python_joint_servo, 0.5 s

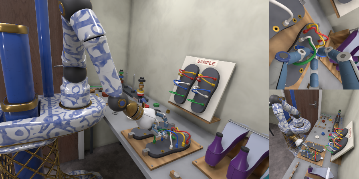R joints 102 38 31 132 101 34 -108, 356 -349 111, 82 -12 -56, 15 -90 41, 20, tips 0 -18 147, 16 9 146, -16 9 147. Torso joints 533. Base. Camera -59 -765 451, 50 82 -29, 86 -49 9
arm.servo_j([1.779, 0.658, 0.540, 2.308, 1.762, 0.601, -1.885])
arm.gripper.move(0.020)
arm.move_thumb(0.000, -0.018, 0.147)
arm.move_index(0.016, 0.009, 0.146)
arm.move_middle(-0.016, 0.009, 0.147)
torso.move(0.533)
base.move(0.000, 0.000, 0.000)

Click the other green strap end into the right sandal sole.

arm.gripper.move(0.003)
arm.move_thumb(0.000, -0.009, 0.147)
arm.move_index(0.008, 0.004, 0.147)
arm.move_middle(-0.007, 0.005, 0.147)
